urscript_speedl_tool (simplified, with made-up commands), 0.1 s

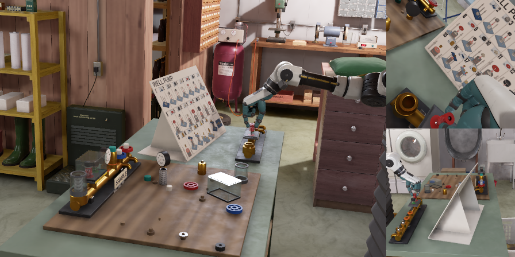R 238 482 1744, 0 100 1, -100 0 4, 6, tips 16 32 124, 16 61 126, 7 44 67, -10 41 60, -22 41 54. Base. Camera 1482, 1 28 96, 100 -4 0

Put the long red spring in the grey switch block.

speedl(in_tool([-0.001, -0.003, 0.024, 0.00, 0.00, 0.00]), a=5)
rq_move(255)
set_thumb([0.000, 0.000, 0.000])
set_index([0.000, 0.000, 0.000])
set_middle([0.000, 0.000, 0.000])
set_ring([0.000, 0.000, 0.000])
set_little([0.000, 0.000, 0.000])
set_base([0.000, 0.000, 0.00])
